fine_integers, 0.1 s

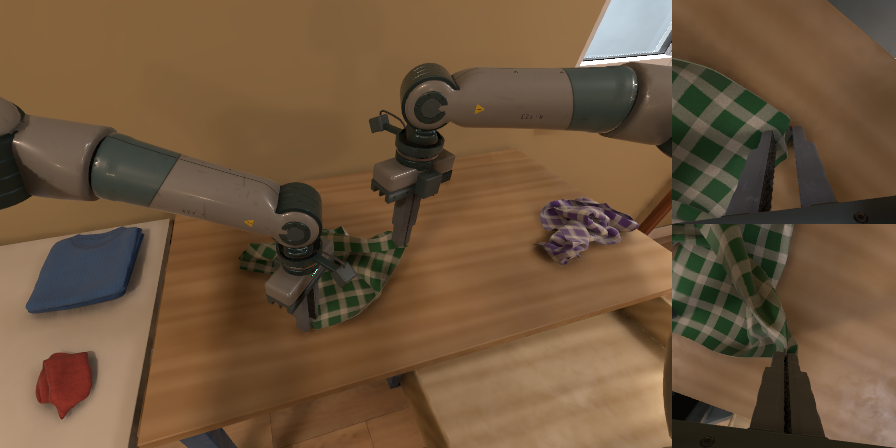R 517 -246 977, 0 0 -100, 27 -96 0, 2. L 468 -51 853, 0 0 -100, -72 69 0, 19. Base. Head -14 41. Camera 137 -23 1385, 73 -19 -66, -25 -97 0
51677,-24646,97744,-31113,-4338,-19,216,46768,-5113,85349,-12314,28870,-16,1921,0,0,0,-2510,7203

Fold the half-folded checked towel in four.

51694,-24649,97738,-31112,-4346,-18,0,46717,-5048,85061,-12315,28886,24,1420,-1,1,-1,-2523,7210
